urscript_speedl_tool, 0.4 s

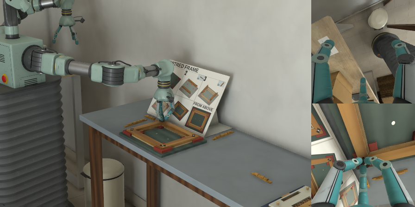R 42 765 2044, 0 100 0, -99 0 14, 7, tips 0 -11 146, 10 6 146, -11 6 146. L -514 525 2690, 0 100 0, 73 0 -68, 142, tips 0 82 147, 71 -41 147, -71 -41 147. Base. Camera 816, 0 32 95, 100 -1 0

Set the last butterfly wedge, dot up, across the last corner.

speedl(in_tool([0.001, 0.001, 0.017, 0.02, -0.02, -0.02]), a=5) # right
rq_move(255) # right
set_thumb([0.000, 0.000, 0.000]) # right
set_index([0.000, 0.000, 0.000]) # right
set_middle([0.000, 0.000, 0.000]) # right
speedl(in_tool([0.000, 0.000, 0.000, 0.00, 0.00, 0.00]), a=5) # left
rq_move(0) # left
set_thumb([0.000, 0.000, 0.000]) # left
set_index([0.000, 0.000, 0.000]) # left
set_middle([0.000, 0.000, 0.000]) # left
set_base([0.000, 0.000, 0.000])
